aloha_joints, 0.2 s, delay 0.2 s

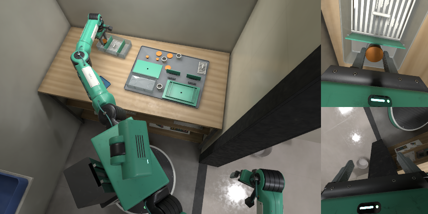R joints 139 66 -115 120 -64 99 -161, 434 -334 1092, 0 0 -100, -53 85 0, 110. L joints 110 94 -118 41 -84 83 -106, 272 957 850, 1 0 -100, -80 -60 -1, 42. Torso joints 550. Base. Camera 111 -166 2014, 19 34 -92, 85 -52 -1
[1.915, 1.639, -2.058, 0.714, -1.472, 1.451, -1.850, 0.39, 2.420, 1.160, -2.006, 2.101, -1.115, 1.721, -2.802, 1.00, 0.550, 0.000, 0.000, 0.000]

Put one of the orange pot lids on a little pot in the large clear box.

[1.897, 1.635, -2.082, 0.710, -1.436, 1.425, -1.854, 0.30, 2.420, 1.159, -2.005, 2.100, -1.115, 1.721, -2.802, 1.00, 0.550, 0.000, 0.000, 0.000]
